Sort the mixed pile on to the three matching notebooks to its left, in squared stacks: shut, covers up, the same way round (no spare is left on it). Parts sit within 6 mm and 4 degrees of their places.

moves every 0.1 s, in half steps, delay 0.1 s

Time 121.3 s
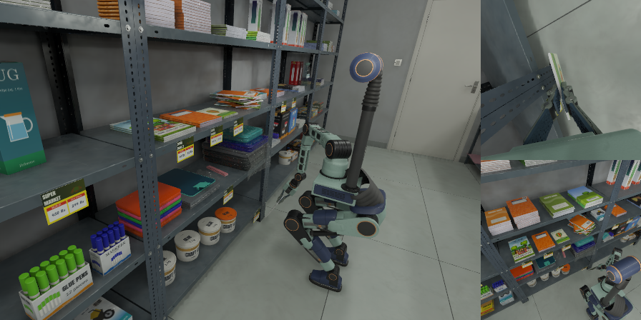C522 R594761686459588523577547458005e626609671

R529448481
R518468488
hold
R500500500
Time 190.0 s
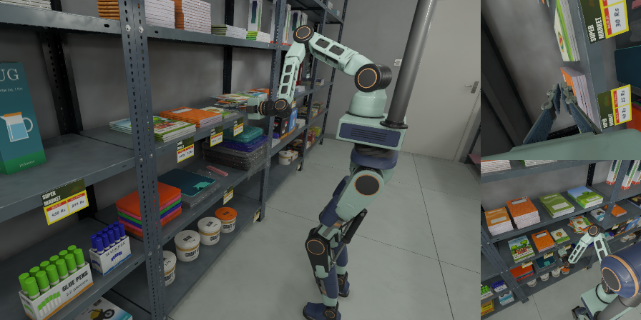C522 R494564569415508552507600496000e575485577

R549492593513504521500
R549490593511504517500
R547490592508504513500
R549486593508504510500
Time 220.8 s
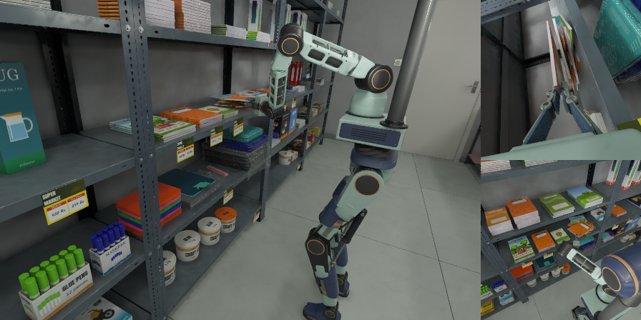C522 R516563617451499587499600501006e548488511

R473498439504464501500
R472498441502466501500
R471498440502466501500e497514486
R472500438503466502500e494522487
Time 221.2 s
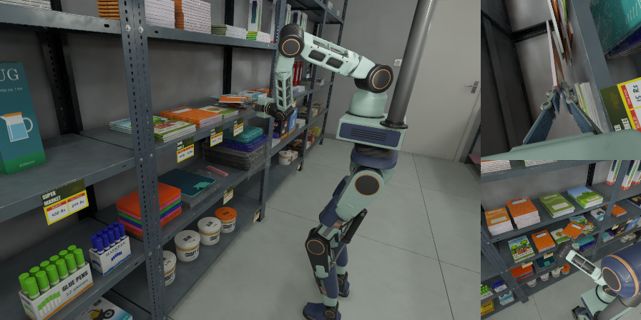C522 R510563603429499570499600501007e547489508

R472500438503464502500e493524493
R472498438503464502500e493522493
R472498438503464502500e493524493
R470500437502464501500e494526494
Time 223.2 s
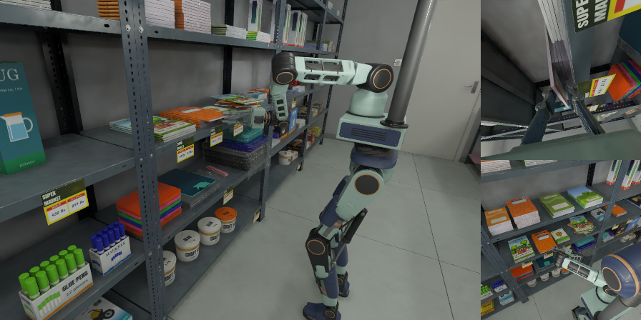C522 R491573556402498483498600500024e543513506

R539502509501500498500e509408626
R537492506e516426609
R537494503501496498500e516458573
R522496493502504494500e514458533
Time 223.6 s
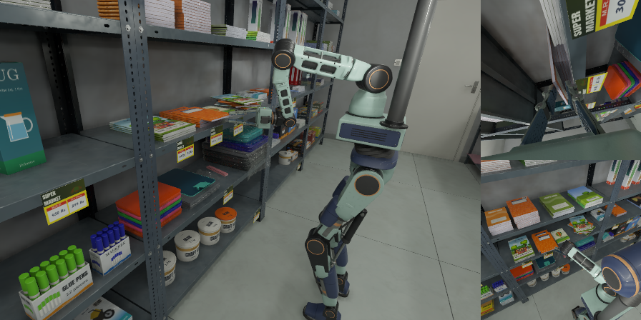C522 R499573557401499484499600500024e546499528

R500492486501518491500e512444486
R486492474501526488500
R481490471500528486500
R483492474500530486500
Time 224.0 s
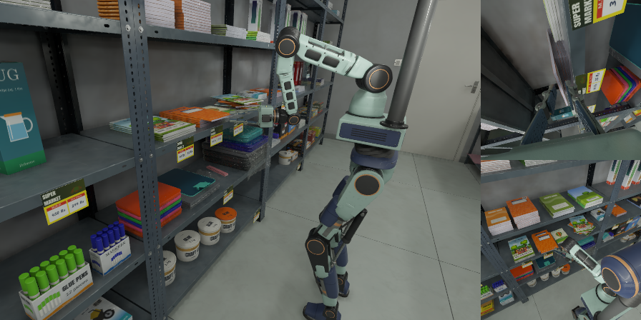C522 R497571553400507501507600500024e549486521

R485492476499530487500
R483492474497530486500
R483490474496530488500
R484490473496530488500
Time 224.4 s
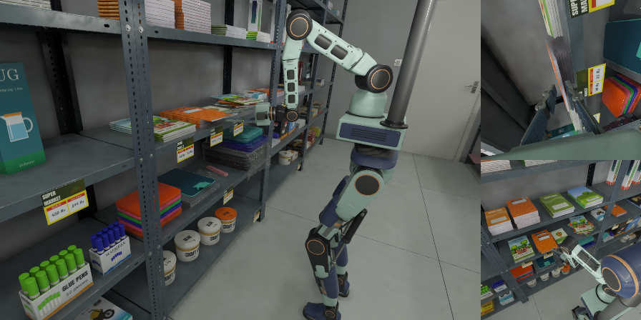C522 R494569548404516524516599496024e555472511

R484492473496530488500e537450448
R484490473496530488500e536458450
R484490473496530488500
R489494481494522491500
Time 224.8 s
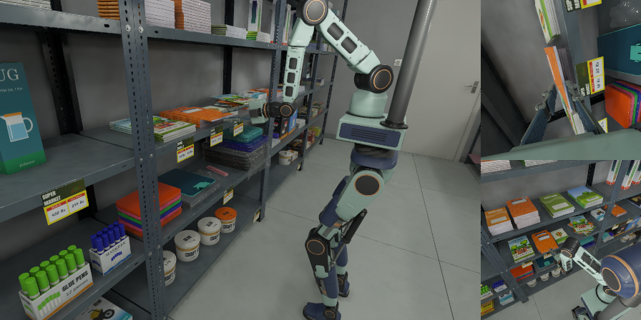C522 R490567542414525545523597489024e563463500

R494498491
hold
hold
R503500502
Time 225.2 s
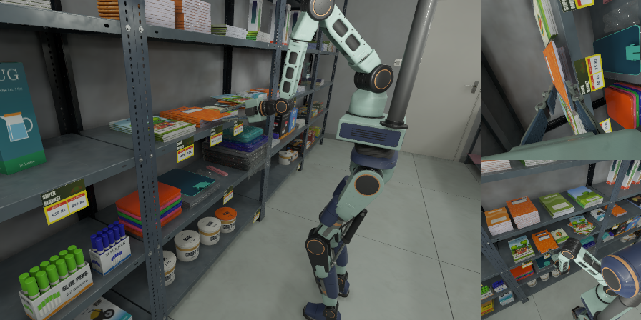C522 R490567541417527548524596486024e564461499

R511496512
R513492521
R492494523
R468498522
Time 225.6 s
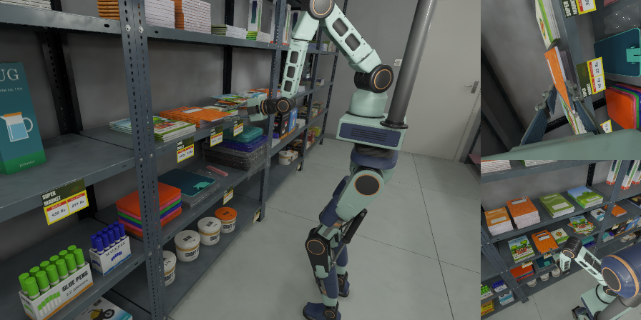C522 R491566545416527548523596486024e564460502

R457500522
R455500521
R457500522
R459500518
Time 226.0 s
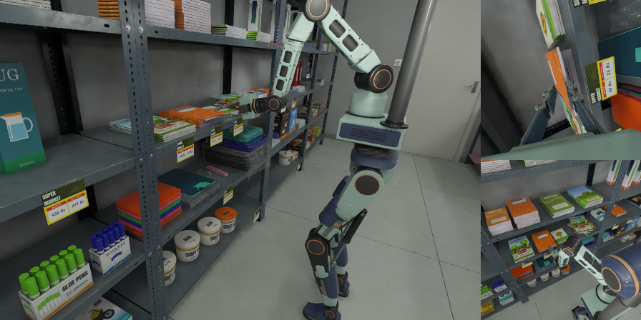C522 R481566549417527548523596486024e562462505

R475498512
hold
hold
hold
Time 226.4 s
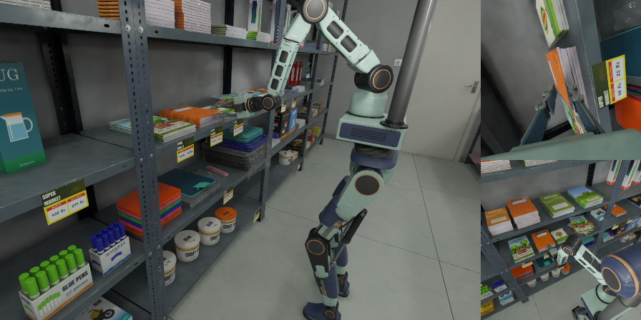C522 R478566551417527548524596486024e562463506

R500486500
R493472503501504498476
R463478519499516494500e507492486
R432496534494526491500e491516482
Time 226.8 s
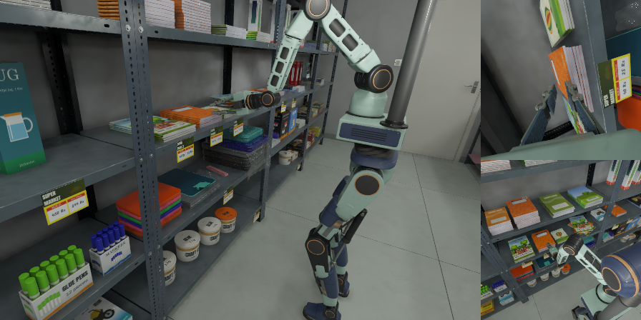C522 R474562553420529552524596485016e563461505

R416506540492532490500
R415504542492534490500
R414502539489532491500
R415506537488530492500
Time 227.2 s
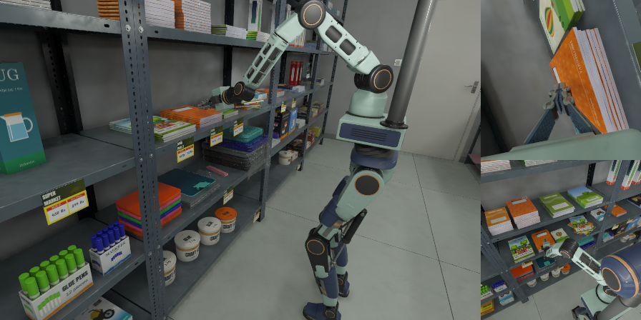C522 R456562562438538568526593472000e557470502

R440522529492522494500
R464536517497512498500
R484526509
hold
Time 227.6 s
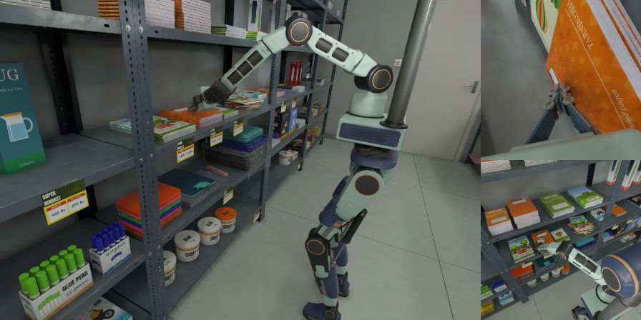C522 R446567566447541574524591466000e551481506

hold
R518510488
R536510476
R544510469
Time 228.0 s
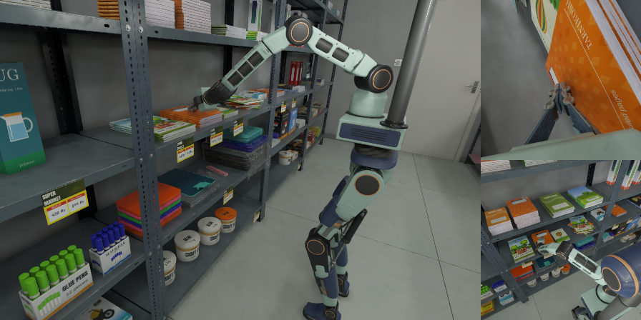C522 R450567564446541574524591467000e552479504

R542510470
R526510483
R510510492
R504510498
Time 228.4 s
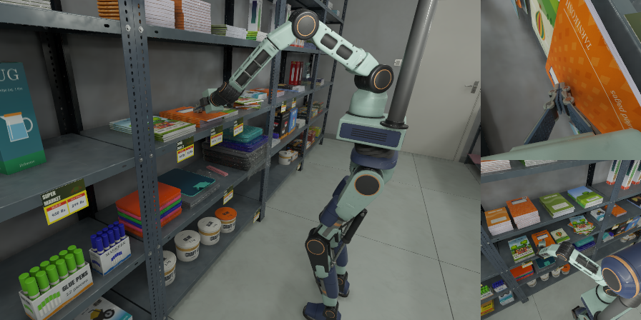C522 R455567560446540574524591467000e554476501

hold
R508506496497500498500
R526488486
R548470474500496500500
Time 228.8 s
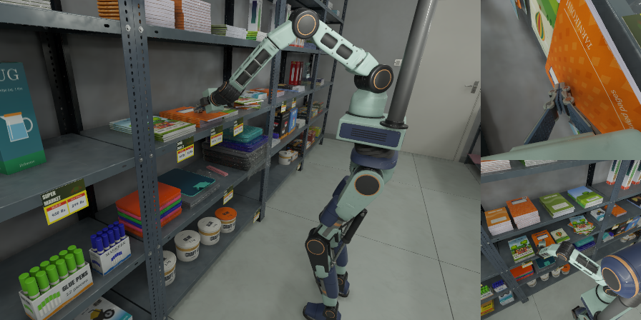C522 R457566559446542573525591466000e556473500

R563468467505486503500
R571482466508478506524
R575492463508472506500
R572494464507472507500
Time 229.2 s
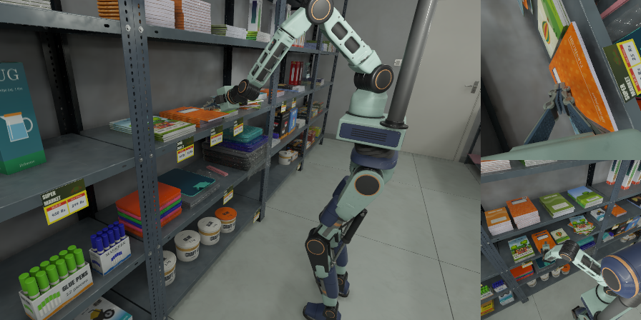C522 R472561551433536565526593475006e565461496

R569494465509472508500
R567498465509472508500
R552520472504478508500
R530540484503486507500
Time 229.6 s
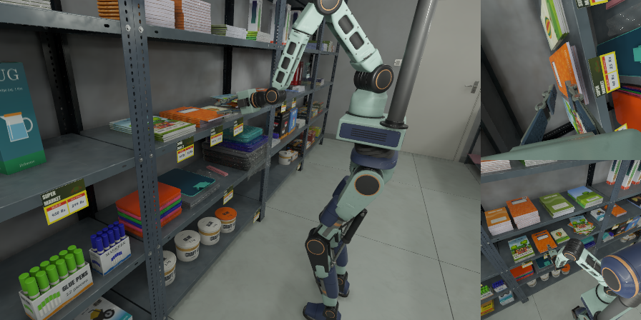C522 R486561544419529551524596484024e568458496

R513534492
R505514496500498500500
hold
hold
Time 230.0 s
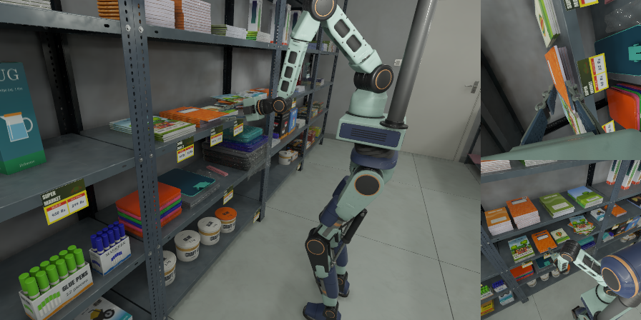C522 R488566543417528549524596486024e565461496

hold
hold
R501500506502498501500
R501500510502496501500
R488500514
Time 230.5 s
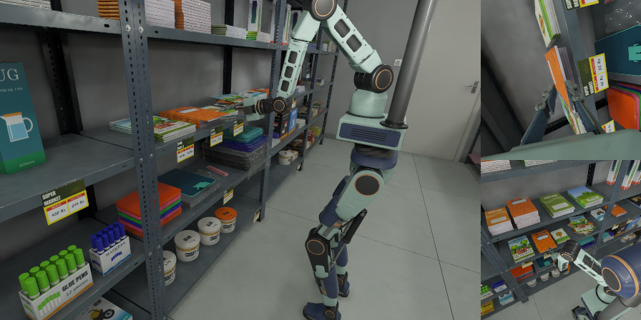C522 R488566543417527548523596486024e564461497

R473500516
R464500517
R464500517e493508503
R466500518
